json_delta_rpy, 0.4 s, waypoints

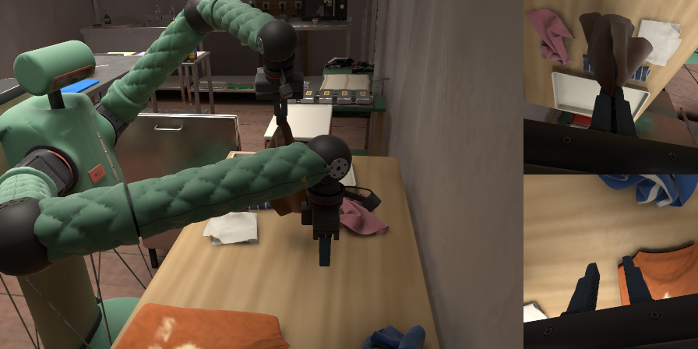R 837 -477 213, 0 0 -100, -1 -100 0, 30. L 739 -157 381, 1 27 -96, -100 1 0, 3. Base. Camera 799 -1165 746, -10 88 -46, 99 9 -4

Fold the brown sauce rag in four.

{"right": {"position": {"x": 0.2, "y": 0.1, "z": -0.2}}, "left": {"position": {"x": 0.2, "y": -1.6, "z": 0.4}, "rotation": {"roll": -3.6, "pitch": 0.2, "yaw": 0.0}, "grip": 0.05}}
